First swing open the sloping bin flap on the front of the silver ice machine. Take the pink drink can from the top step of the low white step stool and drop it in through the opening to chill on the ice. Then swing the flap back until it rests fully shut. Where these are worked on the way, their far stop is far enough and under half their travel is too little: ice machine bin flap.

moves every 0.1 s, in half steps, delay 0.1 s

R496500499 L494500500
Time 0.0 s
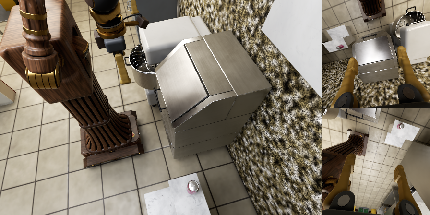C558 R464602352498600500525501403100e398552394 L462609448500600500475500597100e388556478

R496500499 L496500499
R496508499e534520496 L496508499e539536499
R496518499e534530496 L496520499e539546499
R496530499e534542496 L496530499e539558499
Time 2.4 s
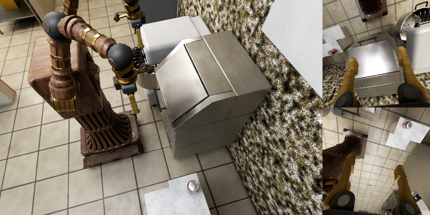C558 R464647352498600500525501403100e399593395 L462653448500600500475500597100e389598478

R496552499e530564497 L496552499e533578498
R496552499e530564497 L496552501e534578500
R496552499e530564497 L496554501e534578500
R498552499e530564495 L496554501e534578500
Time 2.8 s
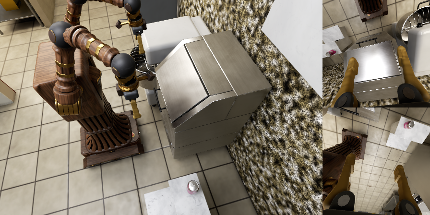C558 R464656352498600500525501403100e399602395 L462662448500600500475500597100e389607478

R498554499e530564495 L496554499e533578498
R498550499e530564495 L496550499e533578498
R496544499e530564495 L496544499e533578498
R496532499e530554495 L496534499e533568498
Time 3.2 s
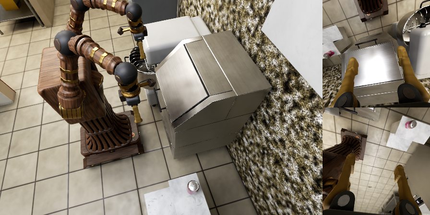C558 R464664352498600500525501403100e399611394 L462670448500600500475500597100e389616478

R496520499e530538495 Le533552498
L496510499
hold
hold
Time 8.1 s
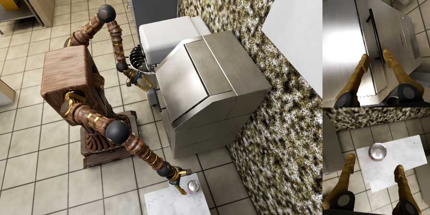C558 R519770299553584487476500403100e442666328 L466742441573560467433572483035e411642494

L537544483
L547556477
L549554477
L546548478
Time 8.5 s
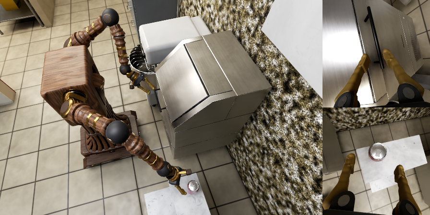C558 R519770299553584487476500403100e442666328 L471747439573560466433572483035e415649493

L535534483
L523524487
L512512492
hold
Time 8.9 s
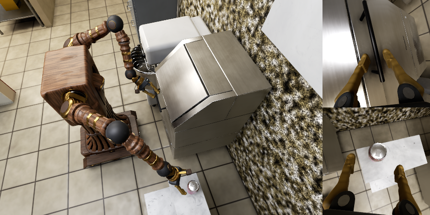C558 R519770299553584487476500403100e442666328 L477754436572560466432572483035e419656490

hold
L498500499500502500465
hold
hold
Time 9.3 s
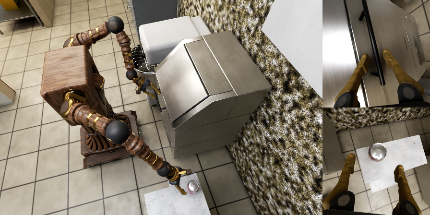C558 R519770299553584487476500403100e442666328 L478755435572560466432572483030e420657490

L498498499
L500494500499498498500
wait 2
L493488498499500502500
L486480496497500509500
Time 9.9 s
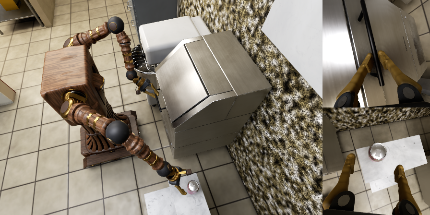C558 R519770299553584487476500403100e442666328 L478756435572560466432572483010e420657490

L475468493495500518500
L464454492493500525500
L453438489491500532500
L444424488489500539500
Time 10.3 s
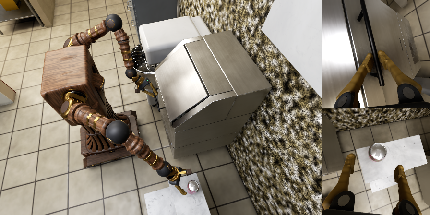C558 R519770299553584487476500403100e442666328 L475753434567566465426565482010e417652490

L442410486487500541500
L440398487486498544500
L440386487487498546500
L442374488486498544500
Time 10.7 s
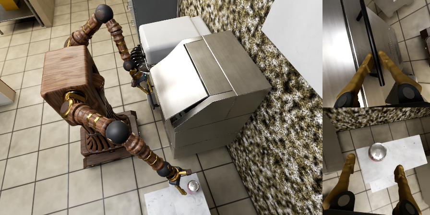C558 R519770299553584487476500403100e442666328 L466741432550577461413546479009e407637488

L449364490487498541500e413428468
L456358492487498539500e422444471
L467354495490498534500e435458478
L477350499490498530500
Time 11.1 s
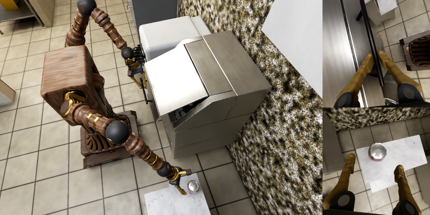C558 R519770299553584487476500403100e442666328 L458722430529585455405521477009e390623482

L488350502493498525500
L497350503494498521500
L508350506494498516500
L517352509495498512500
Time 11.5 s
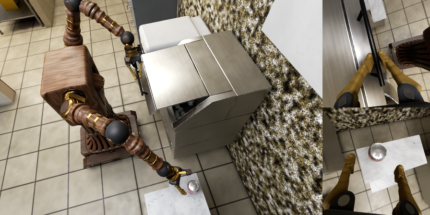C558 R519770299553584487476500403100e442666328 L454699429515586452403504477009e379617479

L527354513
L536358514
L545362518499498498500
L551368518500498494500
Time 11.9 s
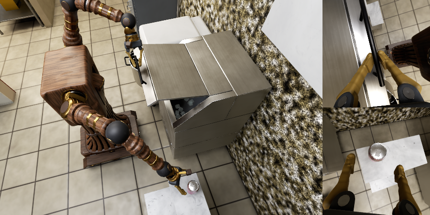C558 R519770299553584487476500403100e442666328 L457679430510586450403498477008e377616478

L554380519502498491500
L549396519503498489500
L540418515502498487500
L529438512501500489500
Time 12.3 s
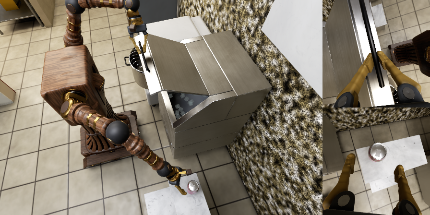C558 R519770299553584487476500403100e442666328 L467657432513587452403501476004e382618476

L516458510500500492500
hold
hold
hold
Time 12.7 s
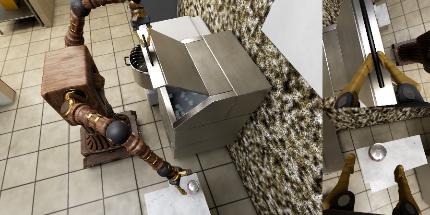C558 R519770299553584487476500403100e442666328 L472650434516586452403505476004e387621475

hold
R503514495
R516536491
R535564485499500498500
R547582484
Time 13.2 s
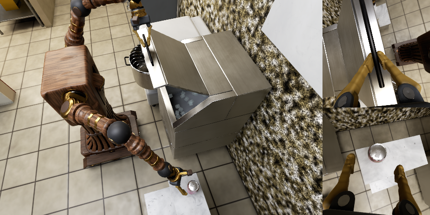C558 R521772299552584487476500403100e443669328 L472650434517586453403506476003e387621475

R546584486
R539574492
R526552496
R513534502
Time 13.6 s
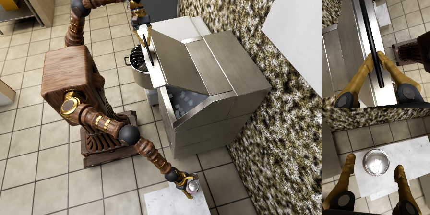C558 R529785296553584487476500403100e449688334 L472650434517586452403506476003e387621475

hold
R494502502
R492496500
R489494499499500498460
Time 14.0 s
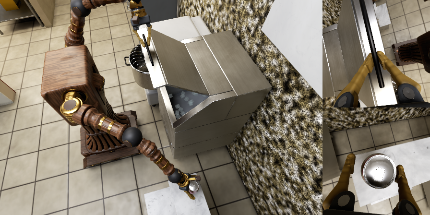C558 R532791296553584487477500403100e450698336 L472650434517586452403506476003e387621475

R489492499499500498460
R489490499499500498460
R487490500500500500460
R488492502500500500490
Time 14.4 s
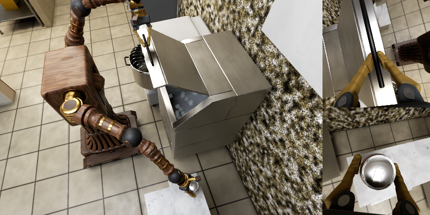C558 R533791296553584487477500403070e450698336 L472650434517586452403506476003e387621475

R488492502498500501490
R488488502498500499490
R485474505
R478454511
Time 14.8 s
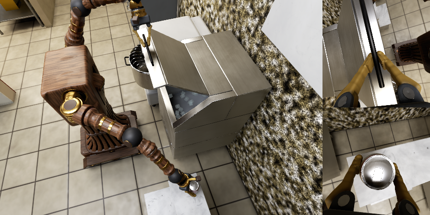C558 R533791296553584487477500403069e450698336 L472650434517586452403506476003e387621475

R468426524e510420520 Le535522504
R456402540500500500500e504384520
R442392557501498502500
R432392573501496502500
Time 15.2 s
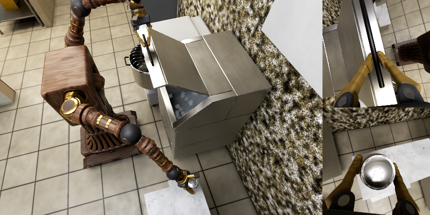C558 R530783299553584487477500403069e450684335 L472650434517586452403505476003e387621475

R425400583501494504500
R421408591501494504500
R419416598501492504500
R419422600501492502500
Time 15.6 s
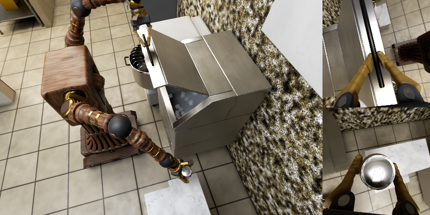C558 R522769310552584489479500402069e442661332 L472650434517586453403506476003e387621475

R419428604501490502500
R420434608501488502500e471434528
R421438612501486502500e474442533
R421440614501484502500e478446538
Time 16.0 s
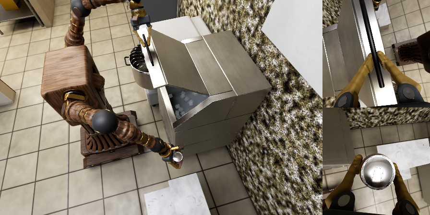C558 R510757326552585491484500401069e432647330 L472650434517586453403506476003e387621475

R424444615501482502500
R427446618500480500500
R431448623499476498500
R436450626499472496500
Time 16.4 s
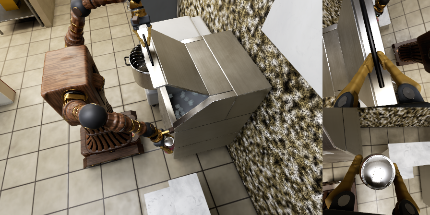C558 R498747347552585497494500400069e425638331 L472650434517586453403506476003e387621475

R443452630501468496500e504476547
R452456631500466494500e511484545
R466460636501462489500e522496539
R481462637504458484500e534506538
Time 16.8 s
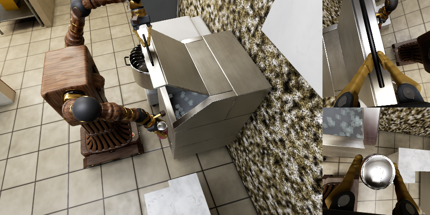C558 R489740368554584505511500401069e421632335 L472650434517586453403506476003e387621475

R501464635507456481500e545520532
R525468630508456477500
R552472622511458474500
R576478613513462473500
